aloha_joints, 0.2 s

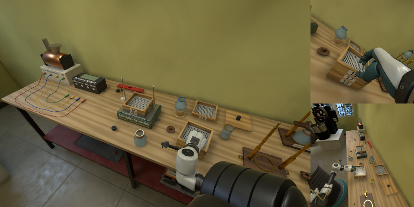R joints -37 33 121 -40 -85 99, 237 -485 122, 14 -44 -88, 27 -84 47, 26, tips 15 26 124, 23 67 125, 6 68 125, -10 40 66, -21 39 59. Torso joints 399. Base. Head -42 40. Camera 57 -62 731, 56 -51 -65, -67 -74 0
[-0.652, 0.577, 2.117, -0.691, -1.477, 1.730, 0.27, 0.015, 0.026, 0.124, 0.023, 0.067, 0.125, 0.006, 0.068, 0.125, -0.010, 0.040, 0.066, -0.021, 0.039, 0.059, 0.399, 0.000, 0.000, 0.000, -0.733, 0.698]

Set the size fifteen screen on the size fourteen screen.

[-0.628, 0.520, 2.043, -0.735, -1.411, 1.737, 0.27, 0.015, 0.026, 0.124, 0.024, 0.068, 0.125, 0.006, 0.067, 0.125, -0.010, 0.040, 0.065, -0.021, 0.039, 0.059, 0.399, 0.000, 0.000, 0.000, -0.732, 0.698]
